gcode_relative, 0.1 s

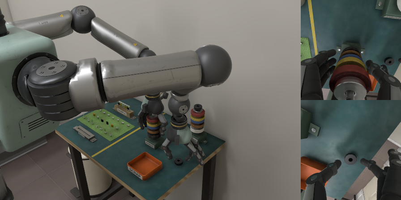R 488 -248 785, -1 0 -100, 51 -86 0, 46, tips 0 -33 145, 23 90 138, 0 31 146, -23 89 139. L 516 -94 837, -1 1 -100, 0 -100 -1, 72, tips 0 46 145, 23 -44 147, 0 -44 147, -23 -44 147. Base. Camera -189 -775 1530, 62 61 -50, 68 -73 -5

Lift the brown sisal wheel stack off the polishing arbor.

T1 G91 G1 X-0.3 Y0.6 Z6.7 A0.0 B0.0 C0.0 S46.1
T1 M100 (index) 0.0 1.6 -1.6
T1 M100 (ring) 0.0 2.0 -1.0
T2 G91 G1 X0.0 Y0.0 Z0.0 A0.0 B0.0 C0.0 S71.7
